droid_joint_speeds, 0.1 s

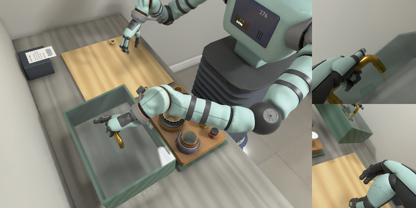R joints 26 36 -1 127 80 -122 58, 465 -253 926, 0 0 -100, 97 25 0, 41, tips 12 12 105, 20 66 105, 6 66 105. L joints 69 29 -53 69 39 -61 79, 711 72 908, 31 -14 -94, -95 0 -31, 0, tips 53 -81 66, 19 -36 49, 4 -38 45. Torso joints 233. Base. Camera 815 417 1529, -37 -49 -79, -85 53 8

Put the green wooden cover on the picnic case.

[-0.02, -0.02, 0.00, -0.01, -0.03, 0.02, -0.03, 0.49, 0.000, 0.000, 0.000, 0.000, 0.000, 0.000, 0.000, 0.000, 0.000, -0.26, 0.35, 0.19, 1.19, 0.12, -0.85, 0.50, 1.00, 0.000, 0.000, 0.000, 0.000, 0.000, 0.000, 0.000, 0.000, 0.000, 0.007, 0.000, 0.000, 0.00]
